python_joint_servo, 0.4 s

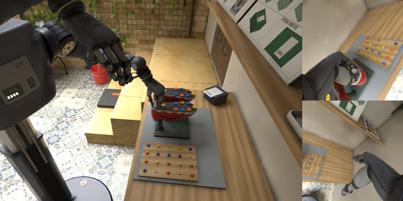R joints 120 10 -78 101 -95 102 -91, 437 55 613, 0 0 -100, 100 0 0, 96, tips 15 -12 123, 21 106 124, 4 106 125, -13 107 122, -28 104 102. L joints -31 50 26 119 53 -60 3, 390 435 218, 0 0 -100, -100 9 0, 12, tips 15 -28 124, 15 -66 125, 7 -44 74, -10 -41 64, -21 -39 59. Torso joints 875. Base. Camera 718 -269 843, -35 71 -61, 89 45 0
right.servo_j([2.092, 0.176, -1.353, 1.755, -1.657, 1.785, -1.586])
right.gripper.move(0.096)
right.move_thumb(0.015, -0.012, 0.123)
right.move_index(0.021, 0.106, 0.124)
right.move_middle(0.004, 0.106, 0.125)
right.move_ring(-0.013, 0.107, 0.122)
right.move_little(-0.028, 0.104, 0.102)
left.servo_j([-0.544, 0.874, 0.448, 2.085, 0.924, -1.039, 0.058])
left.gripper.move(0.012)
left.move_thumb(0.015, -0.028, 0.124)
left.move_index(0.015, -0.066, 0.125)
left.move_middle(0.007, -0.044, 0.074)
left.move_ring(-0.010, -0.041, 0.064)
left.move_little(-0.021, -0.039, 0.059)
torso.move(0.875)
base.move(0.000, 0.000, 0.000)

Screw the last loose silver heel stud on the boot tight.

right.servo_j([2.092, 0.176, -1.353, 1.753, -1.658, 1.784, -1.588])
left.servo_j([-0.268, 0.599, 0.249, 2.214, 0.178, -1.556, 0.861])
left.move_index(0.015, -0.065, 0.125)
left.move_ring(-0.010, -0.040, 0.066)
